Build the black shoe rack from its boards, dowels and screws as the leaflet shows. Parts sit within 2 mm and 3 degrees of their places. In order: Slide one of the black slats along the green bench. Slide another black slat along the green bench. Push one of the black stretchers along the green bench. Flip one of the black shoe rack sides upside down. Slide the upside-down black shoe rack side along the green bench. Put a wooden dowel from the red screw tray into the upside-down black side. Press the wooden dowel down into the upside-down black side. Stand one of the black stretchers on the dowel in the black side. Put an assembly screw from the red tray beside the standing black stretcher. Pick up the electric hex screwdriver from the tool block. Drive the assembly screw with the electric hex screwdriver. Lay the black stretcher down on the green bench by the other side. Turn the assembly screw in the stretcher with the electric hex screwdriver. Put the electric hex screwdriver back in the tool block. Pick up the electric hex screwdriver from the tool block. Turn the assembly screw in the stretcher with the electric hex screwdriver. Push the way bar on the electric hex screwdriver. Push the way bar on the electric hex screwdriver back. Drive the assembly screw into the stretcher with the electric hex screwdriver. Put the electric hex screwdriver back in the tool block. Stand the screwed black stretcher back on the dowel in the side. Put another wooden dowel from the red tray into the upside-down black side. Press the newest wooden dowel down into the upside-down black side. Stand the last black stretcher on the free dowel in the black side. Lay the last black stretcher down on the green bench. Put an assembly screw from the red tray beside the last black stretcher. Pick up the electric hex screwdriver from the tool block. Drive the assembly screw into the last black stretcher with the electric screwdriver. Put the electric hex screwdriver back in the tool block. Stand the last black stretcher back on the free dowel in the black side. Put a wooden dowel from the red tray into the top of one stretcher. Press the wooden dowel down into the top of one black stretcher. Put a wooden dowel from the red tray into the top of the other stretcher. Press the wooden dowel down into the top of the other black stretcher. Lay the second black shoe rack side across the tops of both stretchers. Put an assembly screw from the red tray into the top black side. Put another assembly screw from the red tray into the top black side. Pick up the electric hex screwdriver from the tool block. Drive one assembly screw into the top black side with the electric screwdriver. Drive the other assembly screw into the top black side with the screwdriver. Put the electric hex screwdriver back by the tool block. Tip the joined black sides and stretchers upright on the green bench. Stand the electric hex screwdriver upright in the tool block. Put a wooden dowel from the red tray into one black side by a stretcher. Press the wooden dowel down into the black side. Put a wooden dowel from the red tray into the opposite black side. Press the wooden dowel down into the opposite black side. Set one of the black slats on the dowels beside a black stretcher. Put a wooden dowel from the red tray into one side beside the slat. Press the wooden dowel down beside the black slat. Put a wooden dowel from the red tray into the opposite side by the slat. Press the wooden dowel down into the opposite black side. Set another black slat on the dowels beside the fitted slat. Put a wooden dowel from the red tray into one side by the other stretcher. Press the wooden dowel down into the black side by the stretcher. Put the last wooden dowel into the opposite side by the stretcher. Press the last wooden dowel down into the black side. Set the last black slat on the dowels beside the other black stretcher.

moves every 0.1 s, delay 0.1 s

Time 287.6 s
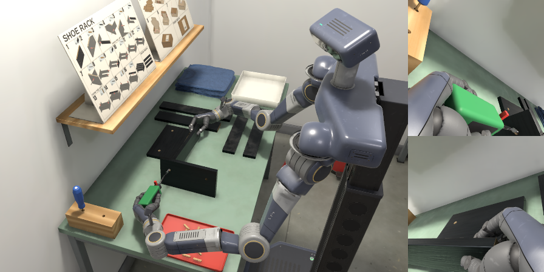C537 R494760589466537414406493533008t521534623i518558624m507557626r488555621l472556610e574724564 L455747477531511594594482471035t515477624i519427625m504427625r487433622l472431609e540728413

L504501509
hold
hold
hold
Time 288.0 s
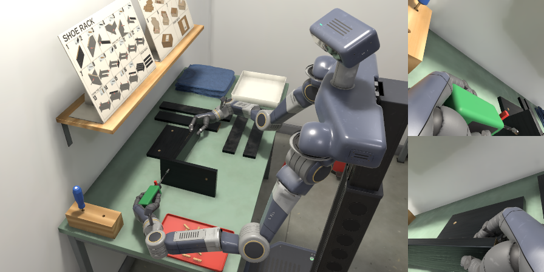C537 R494760590466537414406493534008t521535623i518558624m507557626r488555621l472556610e574724565 L455747477531511594594482471035t515477624i519427625m504427625r487433622l472431609e540728413

L504500506
L502500502
L501499501
L501499501
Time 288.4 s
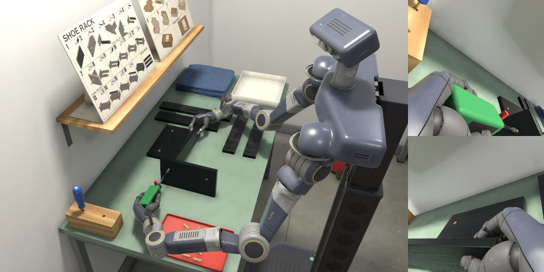C537 R494760590466537414406493533008t521535623i518558624m507557626r488555621l472556610e574724565 L455747477532511594594482470035t516477624i519427625m504427625r487433622l472431609e540728413

hold
hold
hold
hold
